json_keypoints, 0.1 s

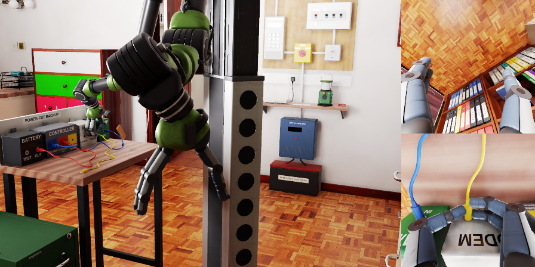R 260 -639 841, -3 -3 -100, 69 72 -4, 5, tips 0 -11 126, 12 10 130, -12 11 130. L 316 715 1007, 0 0 -100, -100 0 0, 126, tips 0 75 145, 12 -74 147, -12 -74 147. Base. Camera 550 1373 1261, -37 -91 -20, -93 37 1
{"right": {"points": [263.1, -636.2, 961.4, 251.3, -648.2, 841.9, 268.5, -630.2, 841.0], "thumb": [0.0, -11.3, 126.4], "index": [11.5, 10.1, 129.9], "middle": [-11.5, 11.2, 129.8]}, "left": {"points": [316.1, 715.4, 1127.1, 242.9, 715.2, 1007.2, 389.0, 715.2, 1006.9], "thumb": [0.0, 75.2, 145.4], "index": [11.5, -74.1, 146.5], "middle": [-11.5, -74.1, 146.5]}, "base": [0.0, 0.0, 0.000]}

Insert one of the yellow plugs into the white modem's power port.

{"right": {"points": [265.3, -637.4, 961.5, 255.2, -647.6, 841.9, 269.0, -633.2, 841.2], "thumb": [0.0, -10.4, 125.9], "index": [11.5, 9.0, 129.4], "middle": [-11.5, 10.3, 129.3]}, "left": {"points": [316.1, 715.6, 1127.2, 242.8, 715.2, 1007.4, 388.9, 715.3, 1007.0]}}
